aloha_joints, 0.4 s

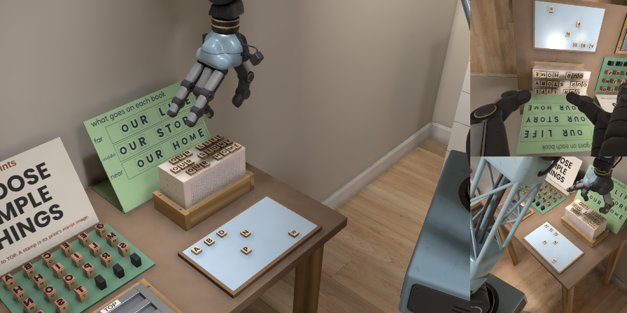R joints 38 29 31 108 -15 46 -74, 668 -135 1035, 2 6 -100, 28 96 7, 66, tips 0 -45 171, 30 125 157, 0 44 174, -30 124 157. Torso joints 533. Camera 131 787 1608, 40 -73 -56, -88 -47 -2
[0.671, 0.513, 0.539, 1.885, -0.260, 0.810, -1.293, 0.43, 0.000, -0.045, 0.171, 0.030, 0.125, 0.157, 0.000, 0.044, 0.174, -0.030, 0.124, 0.157, 0.533]

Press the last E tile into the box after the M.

[0.635, 0.487, 0.537, 1.858, -0.267, 0.864, -1.258, 0.57, 0.000, -0.056, 0.176, 0.030, 0.124, 0.157, 0.000, 0.053, 0.178, -0.030, 0.124, 0.158, 0.533]
